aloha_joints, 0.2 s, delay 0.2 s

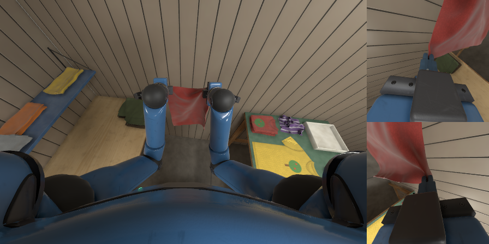R joints -17 18 139 -14 -104 -83, 553 -127 539, 82 0 -58, 58 0 82, 4. L joints -24 23 138 -20 -107 -82, 552 89 561, 82 0 -57, -57 0 -82, 3. Torso joints 837. Base. Head 0 58. Camera 100 0 968, 53 0 -85, 0 -100 0
[-0.414, 0.401, 2.405, -0.351, -1.868, -1.432, 0.03, -0.297, 0.319, 2.434, -0.248, -1.813, -1.457, 0.04, 0.837, 0.000, 0.000, 0.000, 0.000, 1.012]

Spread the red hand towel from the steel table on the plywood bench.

[-0.419, 0.273, 2.440, -0.325, -1.904, -1.394, 0.01, -0.330, 0.190, 2.452, -0.253, -1.828, -1.411, 0.02, 0.837, 0.000, 0.000, 0.000, 0.001, 1.011]
